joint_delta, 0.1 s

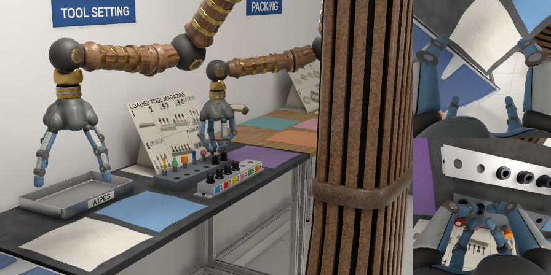R joints 72 39 -115 102 35 -84 -10, 505 -210 105, 0 0 -100, 56 83 0, 32, tips 0 -26 179, 25 0 178, 0 26 179, -26 0 179. L joints -23 43 99 108 -43 -97 5, 438 569 231, 0 0 -100, 0 -100 0, 195, tips 0 110 179, 110 0 179, 0 -110 179, -110 0 179. Torso joints 696. Base. Camera -584 1523 648, 53 -81 -24, -84 -55 0

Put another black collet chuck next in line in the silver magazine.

R488496511470499519487499t500500499i500500500m500500500r500500500 B500500500
